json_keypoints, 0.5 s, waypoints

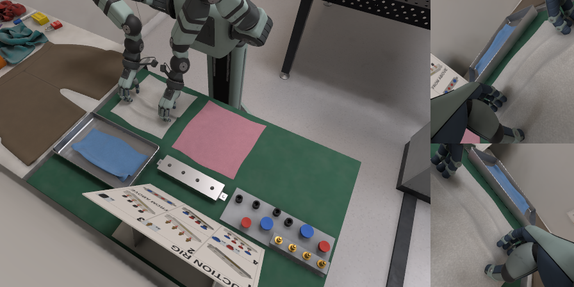R 421 -148 13, 0 1 -100, 100 1 0, 39, tips 13 16 105, 18 64 106, 3 71 105, -11 66 102. L 424 33 12, 1 0 -100, -100 -1 -1, 52, tips 12 -3 104, 18 -68 106, 3 -68 105, -10 -67 103. Base. Camera 868 515 802, -45 -27 -85, -51 86 -1
{"right": {"points": [421.4, -148.9, 133.0, 391.3, -148.6, 13.2, 450.4, -147.8, 12.9], "thumb": [12.6, 15.9, 104.7], "index": [17.9, 63.9, 105.7], "middle": [3.5, 71.1, 105.3], "ring": [-10.7, 66.4, 102.5]}, "left": {"points": [422.4, 33.2, 132.3, 388.1, 32.5, 11.8, 459.8, 33.3, 12.7], "thumb": [12.3, -3.5, 104.2], "index": [18.0, -67.7, 105.6], "middle": [3.2, -67.8, 104.9], "ring": [-10.4, -66.8, 102.5]}, "base": [0.0, 0.0, 0.000]}

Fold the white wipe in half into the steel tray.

{"right": {"points": [421.3, -148.1, 131.4, 401.9, -148.3, 11.5, 438.6, -147.9, 11.2], "thumb": [12.6, 26.8, 104.9], "index": [18.0, 58.7, 105.2], "middle": [3.5, 53.1, 105.6], "ring": [-10.8, 51.7, 102.6]}, "left": {"points": [421.3, 34.0, 130.8, 400.6, 33.6, 10.6, 443.4, 34.1, 10.9], "thumb": [14.0, -29.6, 100.7], "index": [17.2, -52.3, 102.3], "middle": [3.2, -55.6, 103.1], "ring": [-10.4, -57.3, 102.6]}, "base": [0.1, -0.2, 0.000]}
